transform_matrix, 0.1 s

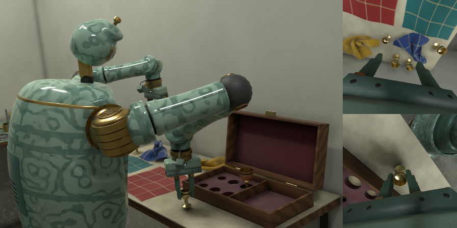R 354 -62 48, 2 -1 -100, -95 32 -2, 31. L 507 412 214, 9 2 -100, -18 98 0, 84. Base. Camera -231 -1178 586, 44 87 -21, 88 -46 -8
right matrix: -0.321 -0.947 0.019 0.354 -0.947 0.321 -0.009 -0.062 0.003 -0.021 -1.000 0.048; gripper: 0.031
left matrix: -0.980 -0.182 0.085 0.507 -0.182 0.983 0.015 0.412 -0.087 -0.001 -0.996 0.214; gripper: 0.084
base: 0.000 0.000 0.000

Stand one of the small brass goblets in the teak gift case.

right matrix: -0.322 -0.947 0.018 0.355 -0.947 0.322 -0.009 -0.062 0.003 -0.020 -1.000 0.076; gripper: 0.027
left matrix: -0.979 -0.182 0.086 0.506 -0.182 0.983 0.015 0.412 -0.087 -0.001 -0.996 0.214
